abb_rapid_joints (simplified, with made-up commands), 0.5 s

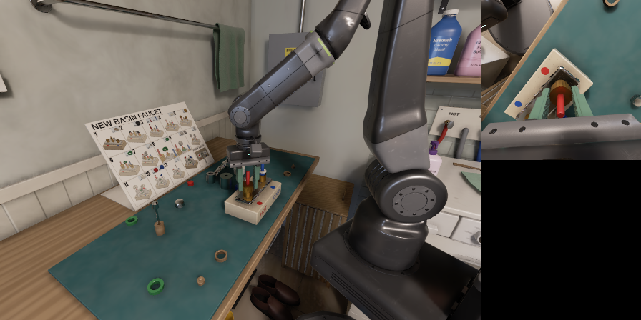R joints -44 22 109 0 49 62, 359 199 105, 0 0 -100, 32 95 0, 35. Torso joints 485. Base. Camera -89 521 441, 76 -50 -42, -55 -83 0
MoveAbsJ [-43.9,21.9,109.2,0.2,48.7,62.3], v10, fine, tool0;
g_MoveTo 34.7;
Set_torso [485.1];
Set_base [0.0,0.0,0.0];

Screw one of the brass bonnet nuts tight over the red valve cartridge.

MoveAbsJ [-43.8,22.0,109.1,0.2,48.7,63.2], v10, fine, tool0;
g_MoveTo 49.7;
Set_base [0.1,0.0,0.0];
